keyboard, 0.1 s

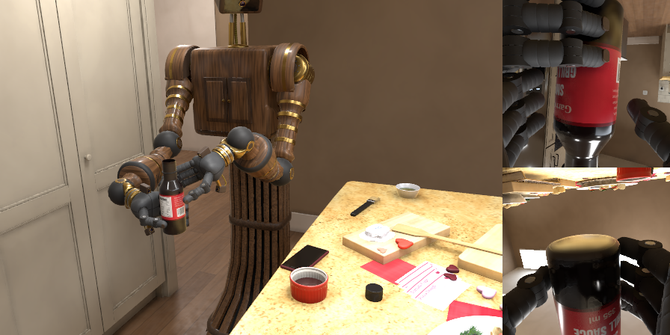R -210 449 1044, 74 9 -67, 67 0 74, 52, tips 0 -36 144, 23 34 147, 0 33 147, -23 33 147. L -195 383 1054, -68 43 -60, 66 0 -75, 76, tips 0 47 145, 23 -46 147, 0 -46 147, -23 -46 147. Camera 597, -1 29 96, 100 3 0

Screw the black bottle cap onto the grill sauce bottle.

R> x15 L> d16 r2 w6 i1 q1 z2
